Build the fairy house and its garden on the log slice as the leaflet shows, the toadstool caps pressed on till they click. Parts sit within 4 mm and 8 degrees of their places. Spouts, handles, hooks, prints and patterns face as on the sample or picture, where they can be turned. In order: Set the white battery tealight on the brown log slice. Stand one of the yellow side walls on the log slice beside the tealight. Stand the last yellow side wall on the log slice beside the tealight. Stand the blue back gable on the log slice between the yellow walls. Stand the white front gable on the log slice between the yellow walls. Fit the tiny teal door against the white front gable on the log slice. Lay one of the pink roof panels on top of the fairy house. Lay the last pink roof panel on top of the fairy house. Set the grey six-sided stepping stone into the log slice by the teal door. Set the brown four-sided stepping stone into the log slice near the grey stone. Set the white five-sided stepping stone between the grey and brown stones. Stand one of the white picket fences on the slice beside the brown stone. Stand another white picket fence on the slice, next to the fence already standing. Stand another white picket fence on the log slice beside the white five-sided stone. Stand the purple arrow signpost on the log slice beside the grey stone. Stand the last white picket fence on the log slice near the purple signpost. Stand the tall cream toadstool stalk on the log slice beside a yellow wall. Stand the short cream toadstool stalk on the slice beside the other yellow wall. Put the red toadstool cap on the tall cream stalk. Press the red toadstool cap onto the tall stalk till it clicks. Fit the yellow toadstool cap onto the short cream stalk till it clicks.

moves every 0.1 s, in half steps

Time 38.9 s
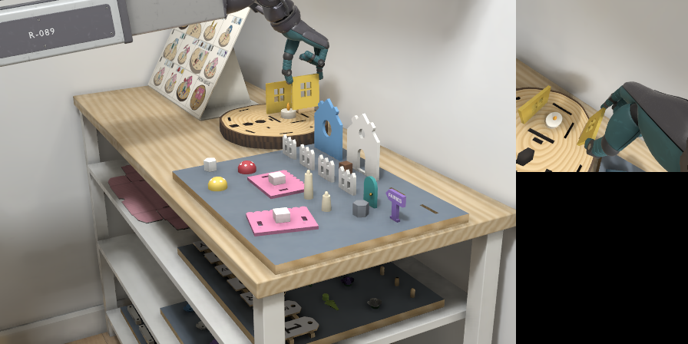C521 R516594632495600506591502542035t515507623i515582623m507533570r492529564l483531557e473544603

R471528542
R488524521502498500500
R497518505
R502510498
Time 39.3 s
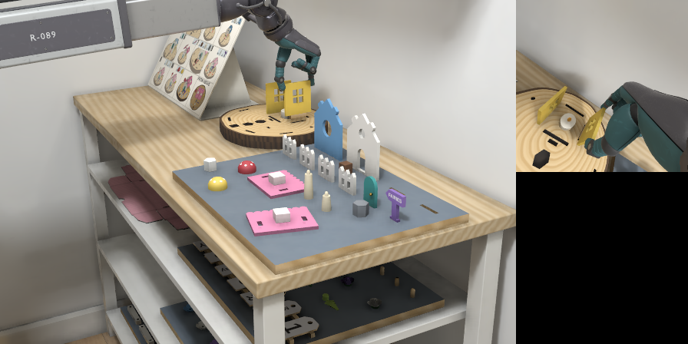C521 R513598636496600506590501544035t515507623i515582623m507533570r492529564l483531557e470549607

hold
hold
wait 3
R502500498
hold
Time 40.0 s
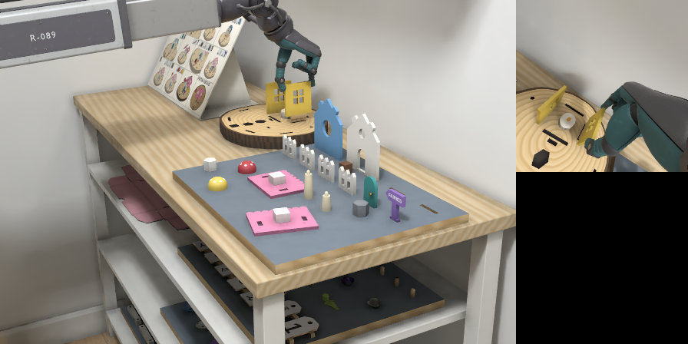C521 R514598636496600507590501544035t515507623i515582623m507533570r492529564l483531557e470549607

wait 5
R502502500
R502504500500498500500
R502506500
R500506500
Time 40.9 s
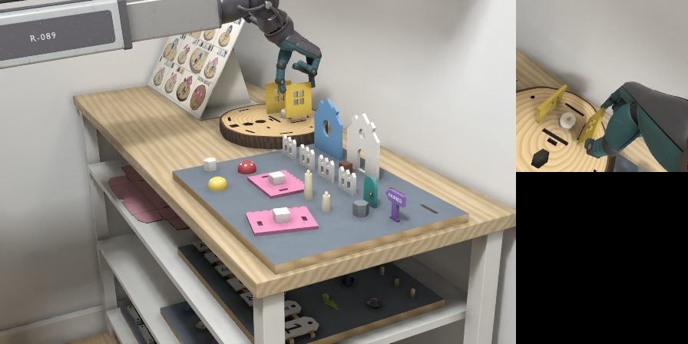C521 R514599636495600507589501545035t515507623i515582623m507533570r492529564l483531557e470550607

R500506500
R502504500
R502504498
R502508498
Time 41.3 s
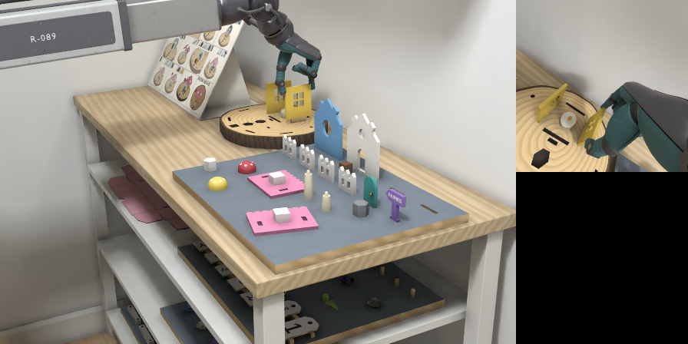C521 R514600636495600507590501545035t515507623i515582623m507533570r492529564l483531557e470551607

R502510500
R502510500
R500514500
R500516500
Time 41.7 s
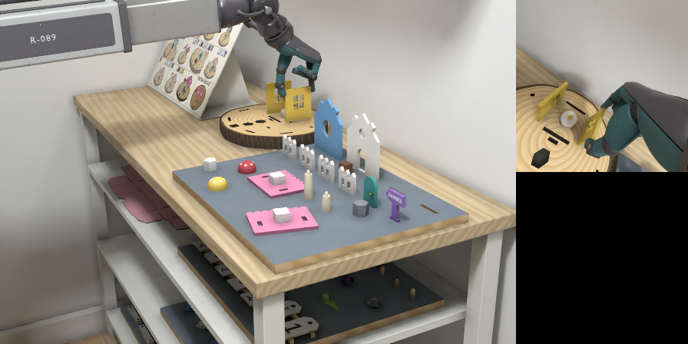C521 R514602636496600507590501545035t516507623i515582623m507533570r492529564l483531557e470552607

R502516500
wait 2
Rt501521497i501478498
R500506500t500507500i500493500
R500504500t500499500i501500500r500500501
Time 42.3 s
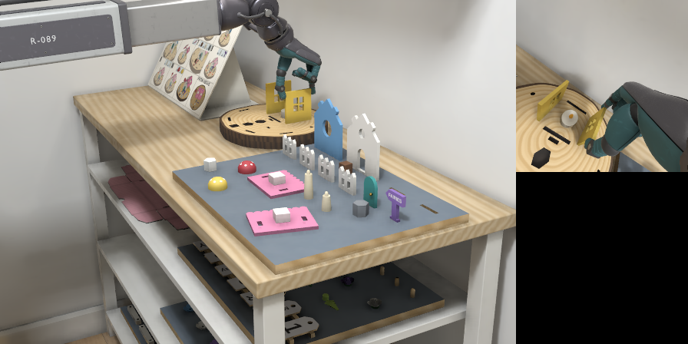C521 R514603636496600507590501545036t515507623i515583623m507533570r492529564l483531557e470553607

R502504500i501500500r500500501
R502502500t500499500i501500500r500500499
Rt500499500r500500499
R500498500t500497500i500502500
R502494498t500495499i500508499m500501505r500500503l500499503
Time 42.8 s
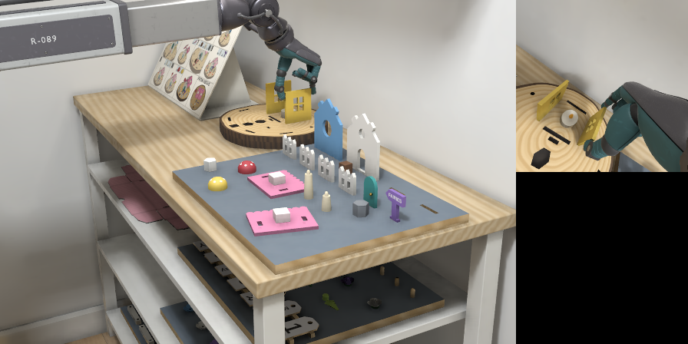C521 R514603636495600507590501545040t516504623i516585623m507533570r492529565l483531557e470553607

R502480498t500493499i500511498m500502509r500499505l500499506
R503468493500502502500t500492500i500511498m500502509r499502509l499501509
R506464478500514500500t499491500i500509498m500502508r499502507l500501508
R508468466500526498500t499494500m500502507r499502505l500501504
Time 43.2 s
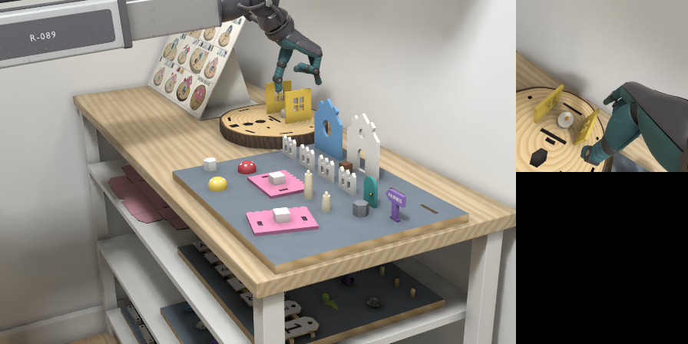C521 R514597634496600507591501540057t515495622i516598620m507535580r492530574l482531565e470548606

R507478462500532498500t500498500m500501506r500501503l500501502
R508484466498536498500m500501504r500501502l500501502
R508488466498536498500t500501500l500501504
R508488466500536498500r500500501
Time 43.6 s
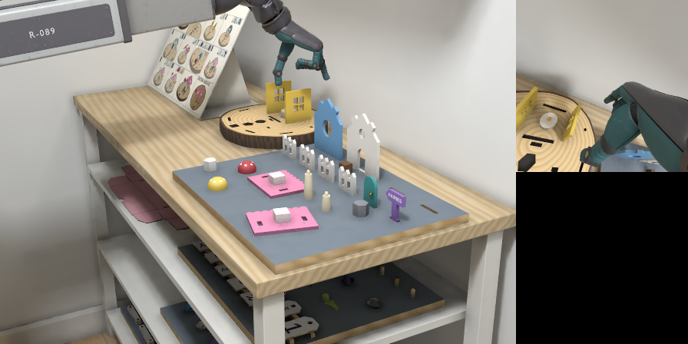C521 R516593626499600507599500515061t515492622i516600620m507536586r492531577l482532568e467545604

R508490466500536498500
R506492466500536498500
R506492466500536498500
R507492464500536498500
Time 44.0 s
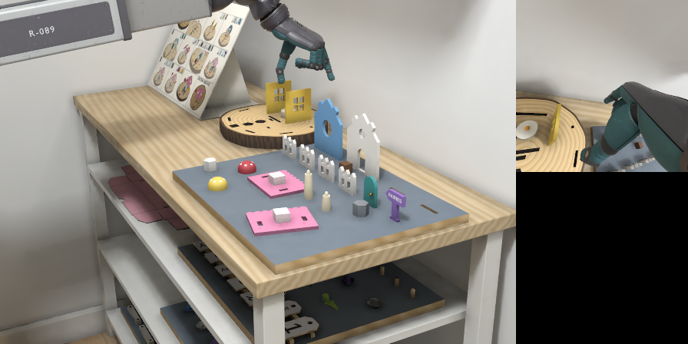C521 R517591619502600507600499491060t515493622i516600620m507536586r492531578l482532570e465543604

R509494464502536498500
R508494466502536498500
R508494466502536498500
R507494464502536500500
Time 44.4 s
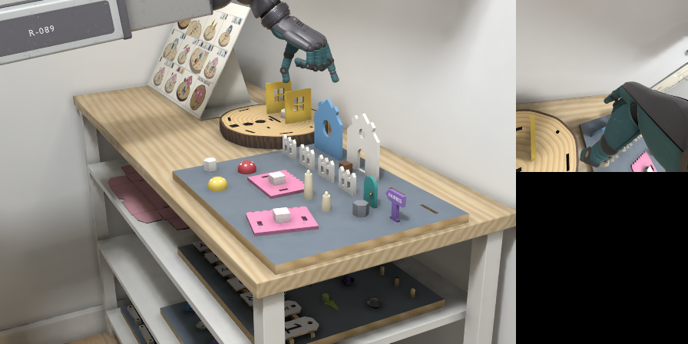C521 R519589612506600507593497463060t515493622i516600620m507536586r492531578l482532570e466542604

R507496464502536500500
R507496464502536498500
R508496466502534498500
R508498466504536499500
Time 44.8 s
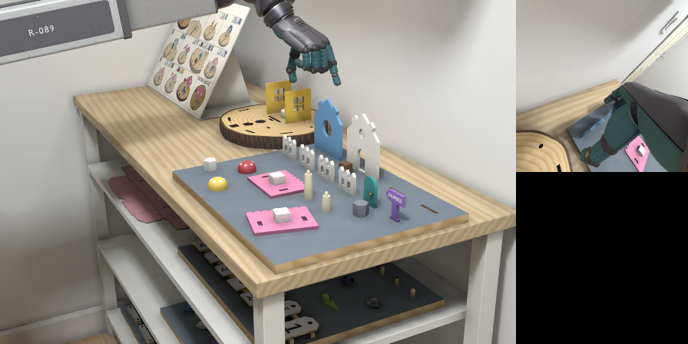C521 R521588603510599507577497437060t515493622i516600620m507536586r492531578l482532570e469542604

R509500464504536499500
R509500464504536499500
R509502464504536499500
R509504464504534499500
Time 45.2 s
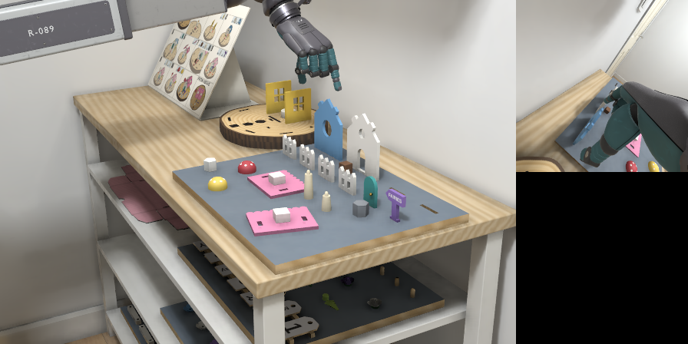C521 R523588595513599508557499418060t515493622i516600620m507536586r492531578l482532570e474541602

R510516466502526500500
R511528471502518500500
R509528484
R507522495500502500500
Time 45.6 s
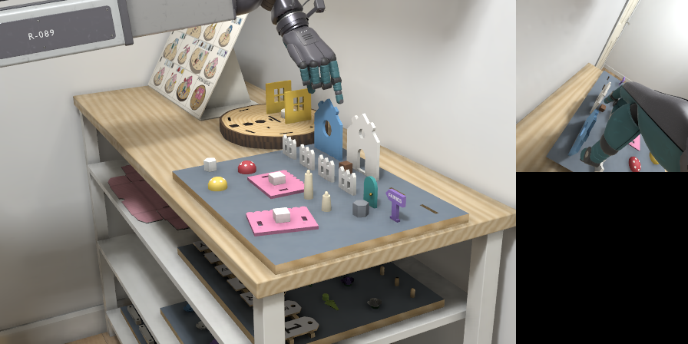C521 R525593589515599508544500410060t515493622i516600620m507536586r492531578l482532570e478545600

R504512499
hold
hold
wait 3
R502510502t500503500i500497501
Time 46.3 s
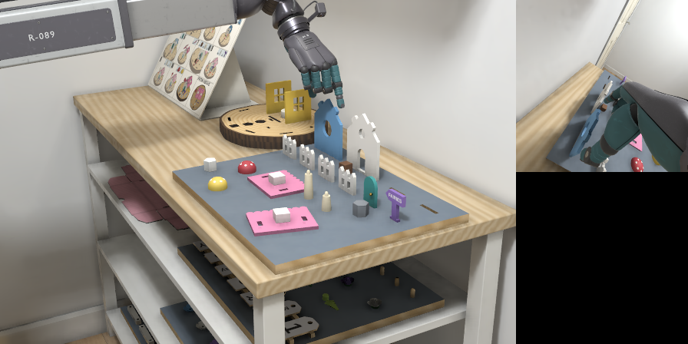C521 R525594589515599507544500410060t515493622i516600620m507536586r492531578l482532570e478546600

R503520504t500506500i500494502
R505522503t500509500i500491502
R504518501t500510500i500490502
R504512501t500511500i500490502
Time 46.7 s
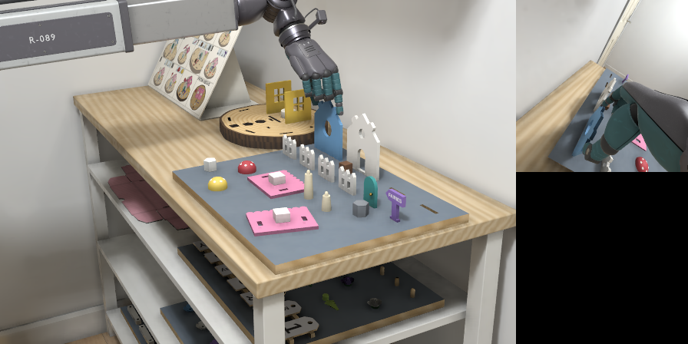C521 R525599589515599507544500410047t515502622i516591622m507536586r492531578l482532570e479550600

R502508502t500510500i500492501
Rt500504500i500492501
Rt500507500i500481500m500499499r500499498l500500499
Rt501518499i502470499m500498496r500499496l501499497
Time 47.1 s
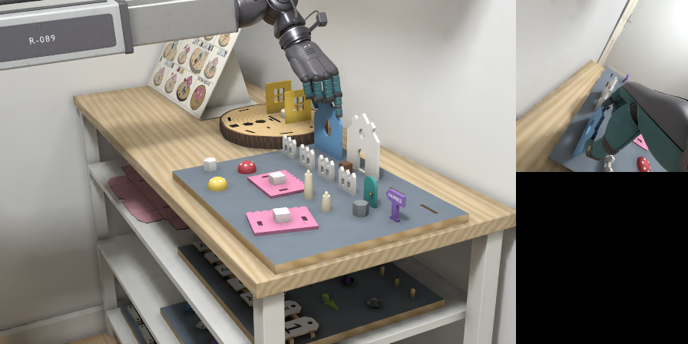C521 R526599589515599507544500410041t515505622i515587622m507536586r492531578l482532570e479551600

Rt502528496i503464496l501499496
Rt502531496i503467496m500498496r500499496l502499496
Rm500498496r500499496l502500496
Rm500499496r500499496l501500496
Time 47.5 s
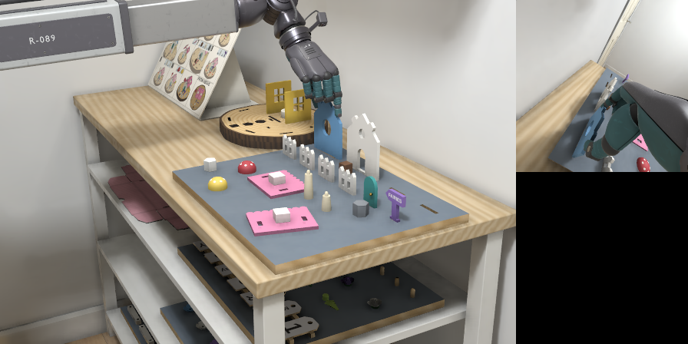C521 R526599589515599507544500410039t515504622i515584623m507534582r492530574l483531565e479551600

Rm500499496r500499496l501499496
Rt501530496m500499496r500499496l500499496
Rm500499496r500499496
R500500502m500499496r500499496l500500498
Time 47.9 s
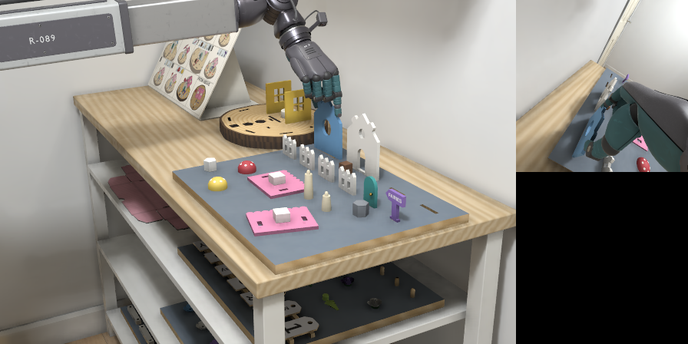C521 R526599589515599507544500410039t515504622i515584623m507532576r492529569l484530559e479551600

R500488502m500500496r500499496l500501498
R499472504
R491452518
R480440534t502530496m500501497r500500497
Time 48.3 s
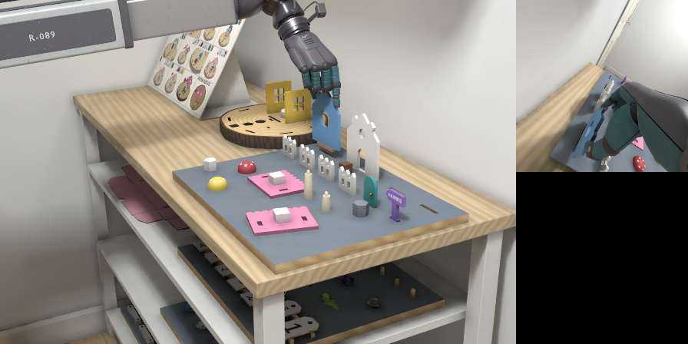C521 R525595590515599507544500410039t514504622i515583623m507532572r492528566l483531557e478545602

R470436548
R469438561
R472440568
R478444575
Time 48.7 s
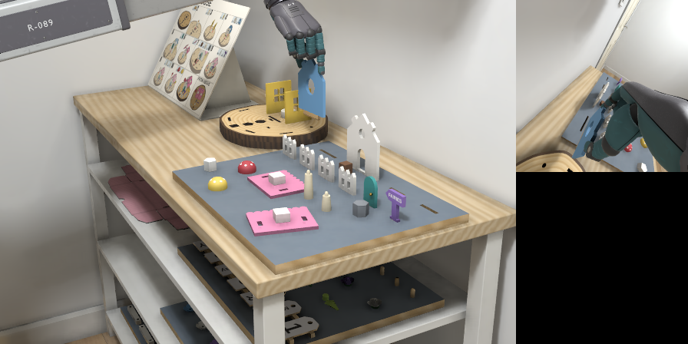C521 R518579604515599507544500410039t514503622i515583623m507533570r492528565l483531557e473533613

R483450581
R489456583
R498466588
R505472593
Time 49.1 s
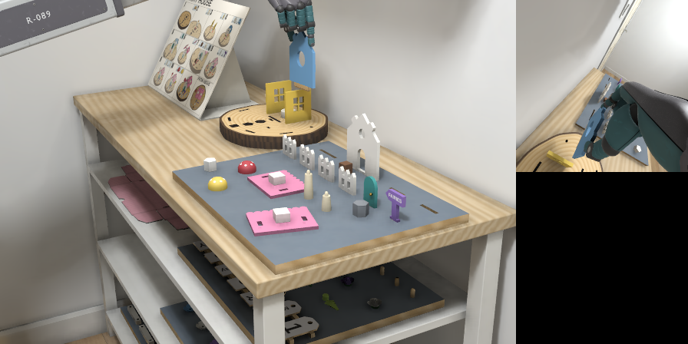C521 R515570620515599507544500410039t514503622i515583623m507533570r492528565l483531557e471525630

R513486593502500500500
R519504592
R520528584
R518550572
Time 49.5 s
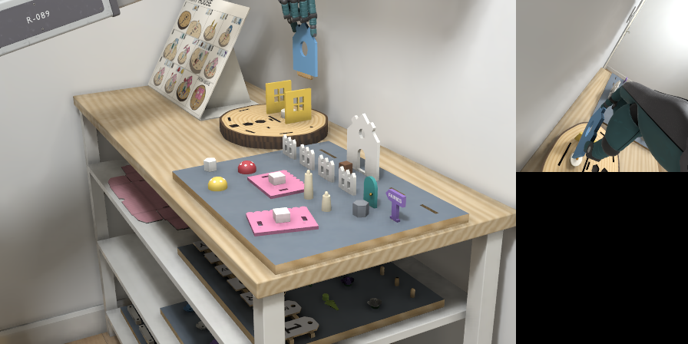C521 R518570643515599507544500410039t514503622i515583623m507533570r492528565l483531557e475525648

R512572551
R503584528
R496574509t503531496i502470496r500501498
R491556498
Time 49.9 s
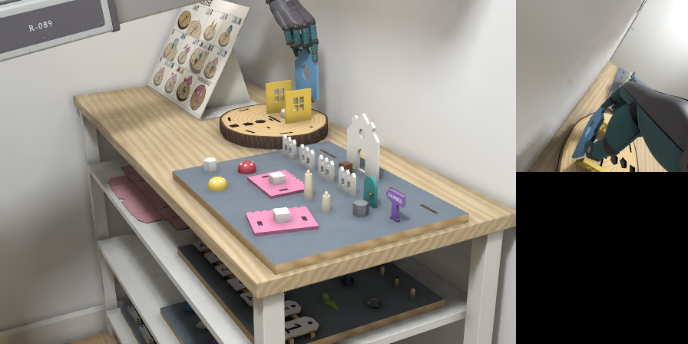C521 R519585651515599507544500410039t514503622i515583623m507533570r492528565l483531557e476539655

R491534494
R493518495
R497506496
hold
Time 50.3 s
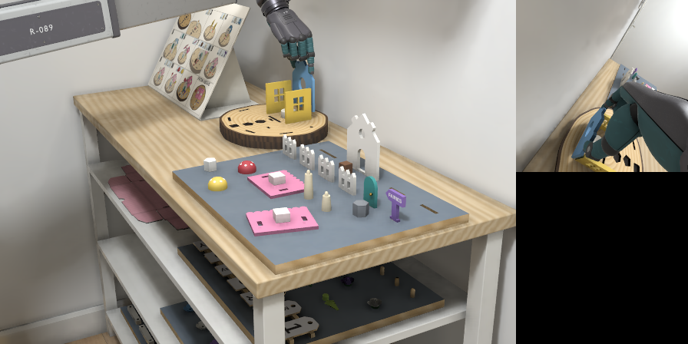C521 R517592651515599508544500410039t516503622i514583623m507533570r492529564l483531557e475544654

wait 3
Rt501531496
hold
hold
R499500496
R497504493502496500500t500531496
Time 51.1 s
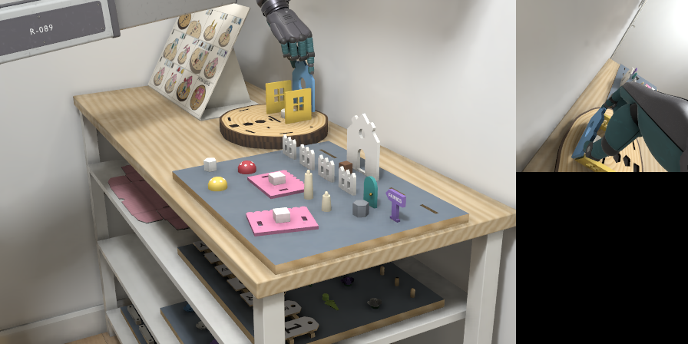C521 R517592650515599508544500410039t516503622i514583623m507533570r492529564l483531557e475544654

R497506493
R497504496502498502500
R500504500
R502506498
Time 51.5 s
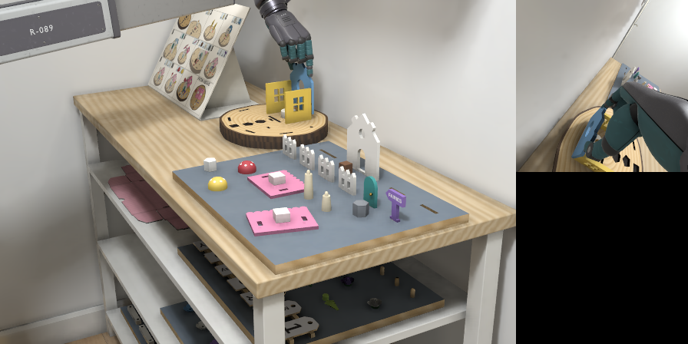C521 R516593650515598509546502411039t514503622i514583623m507533570r492529564l483531557e474545652

R502506498
R502506498
R502508500
R502512500
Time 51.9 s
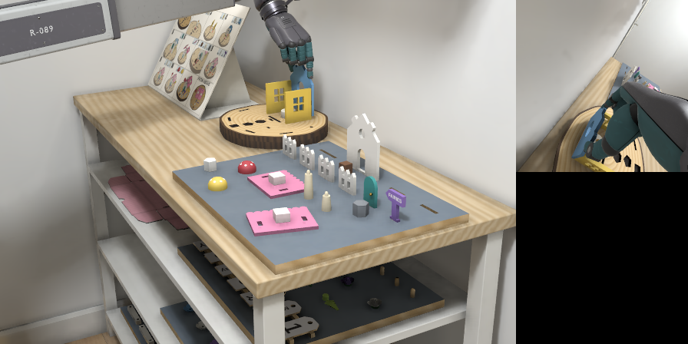C521 R517594649515598510546502411039t514503622i514583623m507533570r492529564l483531557e474546652

R500514500
R500516498
R500514500
hold
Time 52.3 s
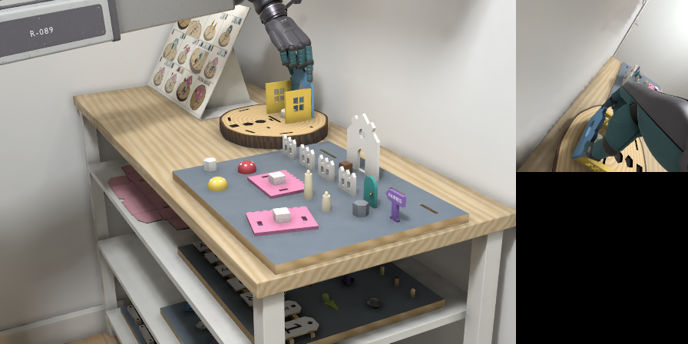C521 R516596649515598509546502411039t514504622i514582623m507533570r492529564l483531557e474547652

hold
hold
R502508502t500530496i504470496
R502512502498500500500
R502514502498502502500
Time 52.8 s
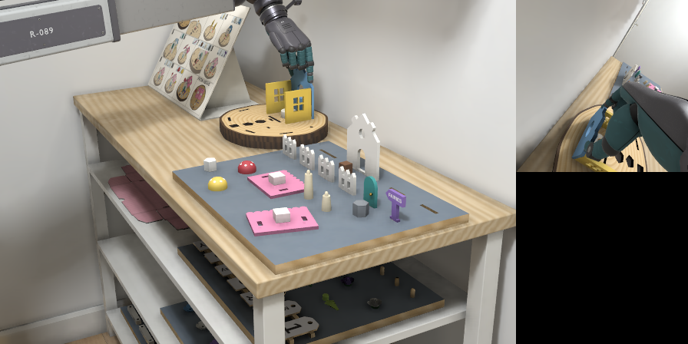C521 R517597649515598509546501411039t514504622i515582623m507533570r492529564l483531557e474548652

R502512502498502502500
hold
hold
R502510502t500518499i502482499
R502508502t500503500i500497500r500500499
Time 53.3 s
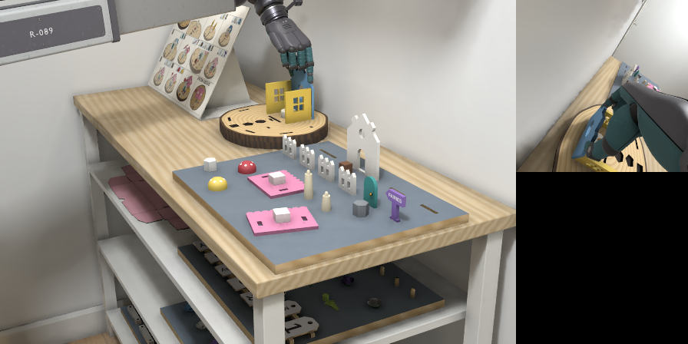C521 R517597649514599508545501411039t514504622i515583623m507533570r492529564l483531557e474548653

Rt500499500i500501500r500500499
R502506500r499500500
R502504500t500499500i500499500r499500500
R502502500t500499500i500499500r500500499
R502500500t499496500i500502500r500500499
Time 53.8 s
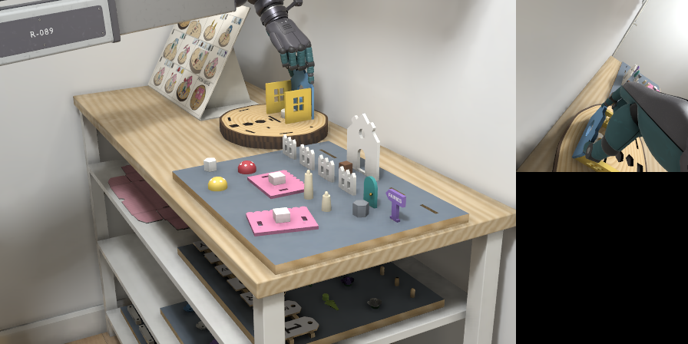C521 R517597650514599508545501411043t515502622i515586622m507533570r492528565l483531557e474548653

R502496500t499492500i500509499m500501507r500501504l500500502
R500482498t500489499i501514497m500502509r499501506l500500509
R498466490t501491499m500502509l500500506
R504458467t501495500i500507498m500502508r499502508l500501509
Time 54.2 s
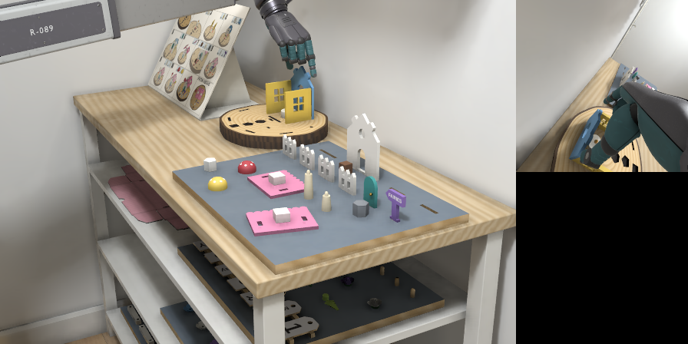C521 R516592648514599508545500411062t515490622i516600620m507535579r492529571l483531563e474545652

R511456439498500502500m499502507r500502507l500501506
R517464419499500504500t500501501m499501506r500501504l500501506
R523476406497500505500t500503500r500501502l500501502
R526484401497502505500t500503500r500500501l500501502
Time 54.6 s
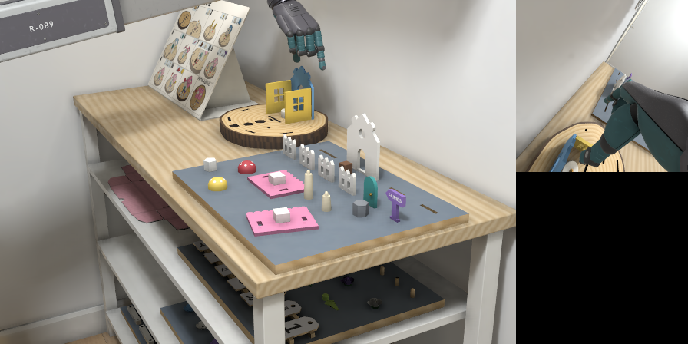C521 R520585632512599507545501411063t515490622i515601619m506536586r491531577l482532569e477538638

R529490403497502505500l500501502
R529494403497500505500t500501500
R528496401497500505500
R528498401497500505500
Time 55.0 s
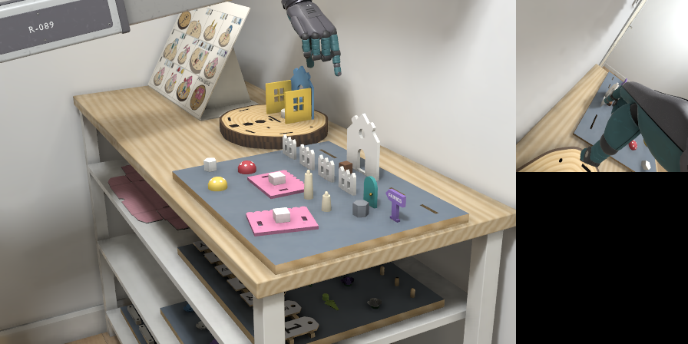C521 R526584608507600505544501410061t515493622i515601619m506536586r491531579l482532570e484536620

R529500403497500505500
R529504403495502505500
R529506403495502505500
R529508405497500505500
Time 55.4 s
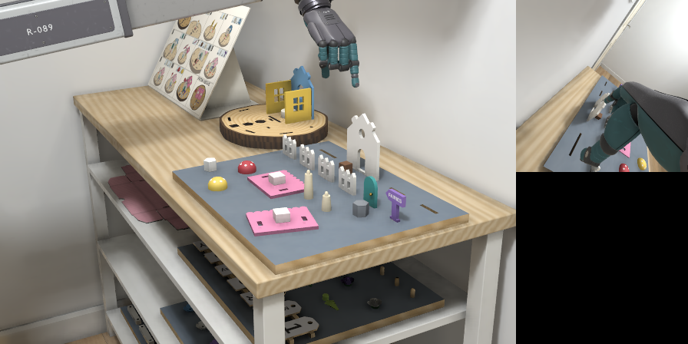C521 R532584589504600502544500410061t515493622i515601619m506536586r491531579l482532570e491536603

R529510405497500505500
R529514405497500505500
R528520409497500505500
R521528429
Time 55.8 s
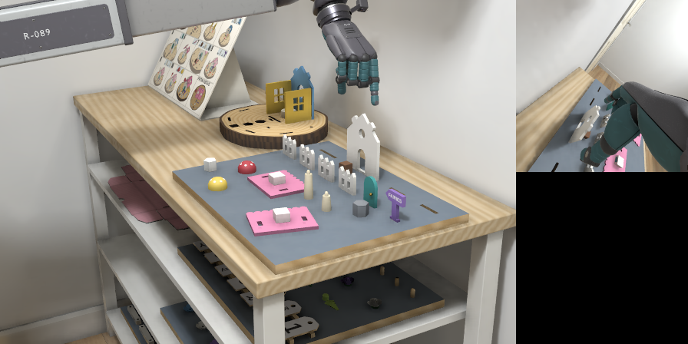C521 R538587568499600501544501410061t515493622i515601619m506536586r491531579l482532570e498539585

R513534453
R506528477
R503520493
R502510502
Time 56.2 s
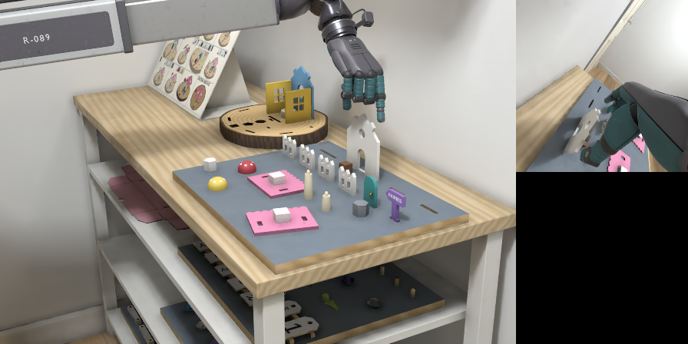C521 R540594561499600500544500410061t515493622i515601619m506536586r491531579l482532570e500544580

R500504502
hold
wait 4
R500500502
hold
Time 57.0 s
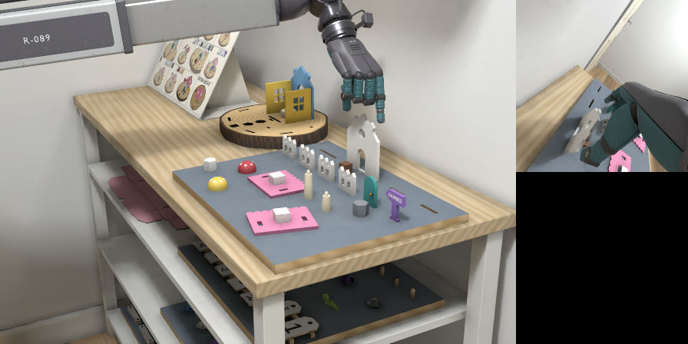C521 R540594562499600500544500410061t515493622i515601619m506536586r491531579l482532570e500545580

hold
hold
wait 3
R500510500t500503500i500497501
R500520500t500506500i500494502
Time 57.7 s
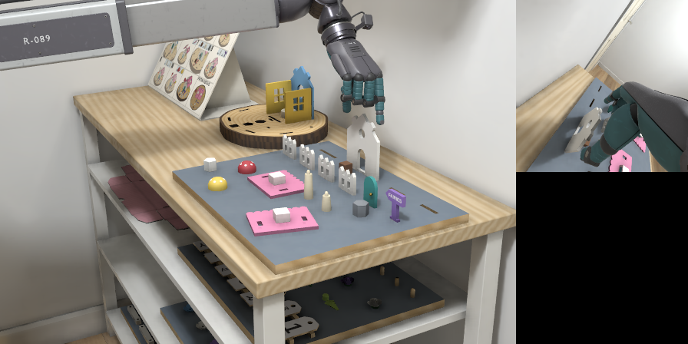C521 R540595562499600500544500410060t515494622i515601619m506536586r491531579l482532570e500546580

R500522500498500502500t500509500i500491503
R502520500t500510500i500490502
R502514500500500500500t500511500i500490502
R500508500t500510499i500490501
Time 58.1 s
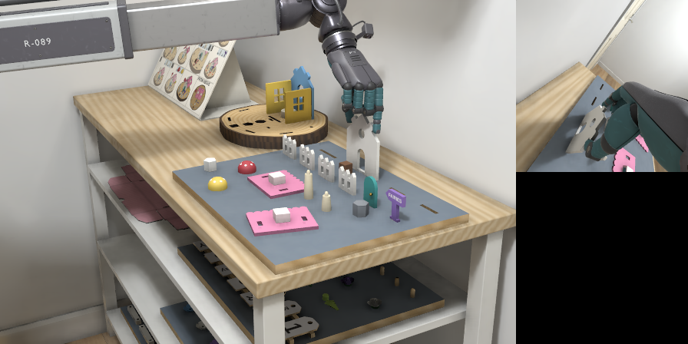C521 R540599562499600500544500410042t515506622i515589622m506536586r491531579l482532570e500549580

Rt500505500i500502500
Rt500507500i500492501m500500499r500500498l500500499
Rt501518499i501479501m501498496r500499496l501499496
Rt502526497i502469499
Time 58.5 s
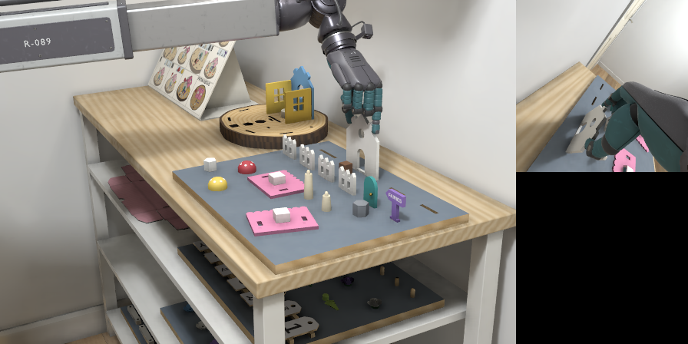C521 R539599561499600499544500410039t515507622i515588622m506535584r492531576l482532568e500549580

Ri502472499m501498496r500499496l502499496
Rt502530495i502469498m500498496r500499496l502500496
Ri502470498m500498496r500499496l501500496
Rm500499496r500499496l501499496
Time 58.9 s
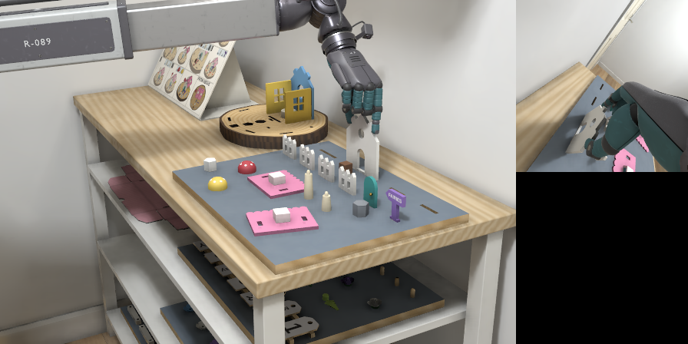C521 R540599561499600499544500410038t515507622i515587623m507532579r492530572l484531562e500549580

Rm500499496r500499496l500499496
Rm500499496r500499496l500500496
R500500500m500499496r500499496
R500486500m500500497r500499496l500500498
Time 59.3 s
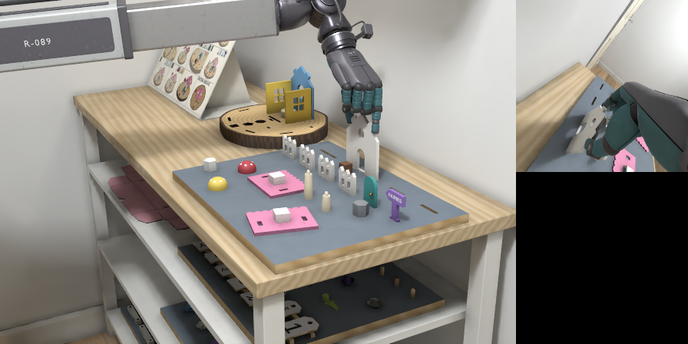C521 R539599561499600499544500410037t515507622i515587623m507531574r492528568l483531558e500549580

R499470506
R485464529m500501498r500500497
R468466557
R457472573m500501498
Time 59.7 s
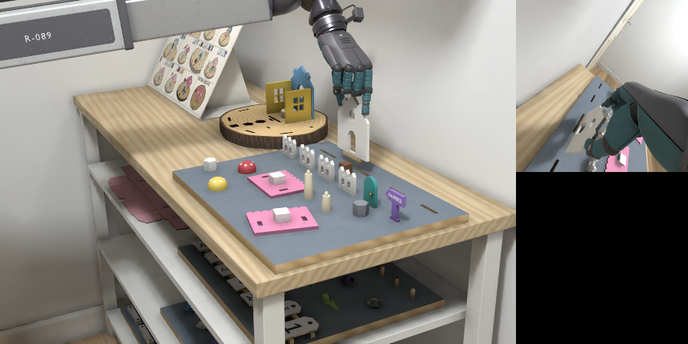C521 R535591570499600499544500410038t515507622i515587623m507532572r492528565l483531557e496543586

R452480582
R451484587
R453486586
R453488586
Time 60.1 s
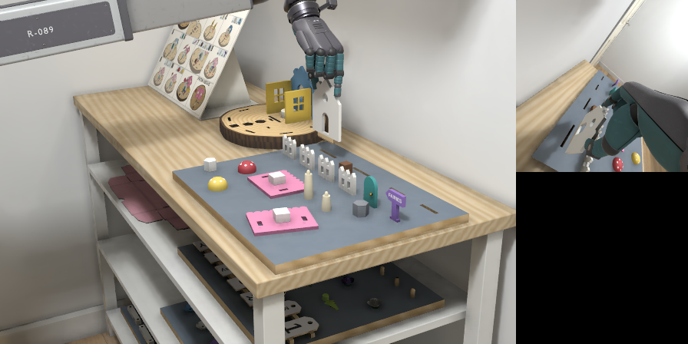C521 R524588589499600499544500410038t515507622i515587623m507533571r492528565l483531557e486540602

R451490587
R451490587498502500500
R453492586
R454494588
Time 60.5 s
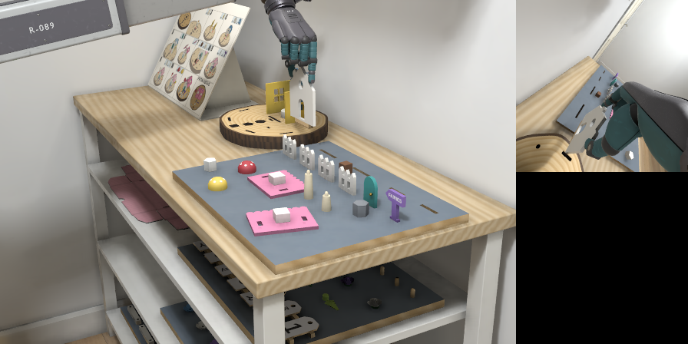C521 R514586606500600498543498410038t515507622i515587623m507533571r492528565l483531557e476538619

R454496588
R455498588
R455500588
R457504587
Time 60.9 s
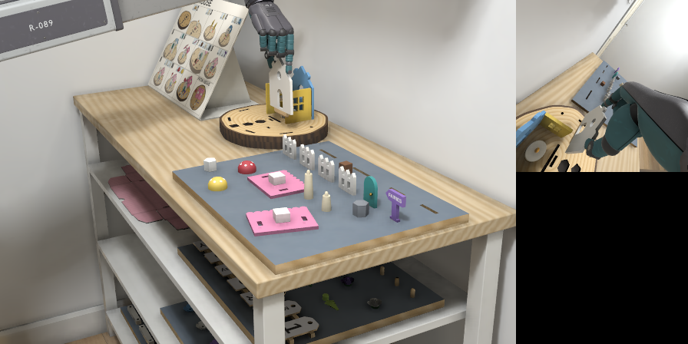C521 R502585628500600498543498410038t515507622i515587623m507533571r492528565l483531557e467538636

R463508584
R478518565
R496528542
R504526522t500530494m500500499r500501498
